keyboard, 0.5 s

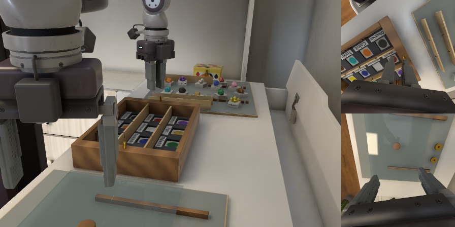R -116 190 299, 0 100 0, 100 0 6, 94. L -37 249 851, 0 100 -1, 78 1 62, 20. Base. Camera 361, 1 37 93, 100 -2 0

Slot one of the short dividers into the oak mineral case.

L> d32 f11 w82 q33
